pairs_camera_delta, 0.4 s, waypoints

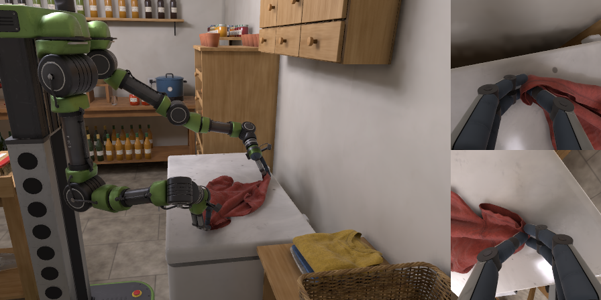R -66 256 1119, 15 80 59, -46 58 -67, 0, tips 0 -5 146, 12 5 147, -12 6 147. L 190 118 1510, 45 89 2, -20 12 -97, 0, tips 0 5 146, 12 -6 147, -12 -4 147. Base. Camera 1484, 1 -95 -32

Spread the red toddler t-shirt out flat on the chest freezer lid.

R: position x=+0 y=+0 z=+0 thumb thumb_x=+0 thumb_y=+29 thumb_z=-19 index index_x=+0 index_y=-25 index_z=-14 middle middle_x=+0 middle_y=-22 middle_z=-12 | L: position x=-1 y=+5 z=+3 rotation rx=+2.3 ry=-1.3 rz=-0.5 grip=+46 thumb thumb_x=+0 thumb_y=+31 thumb_z=-1 index index_x=+0 index_y=-28 index_z=-1 middle middle_x=+0 middle_y=-28 middle_z=+0 | base forward=+0 left=+0 turn_left=+0.0
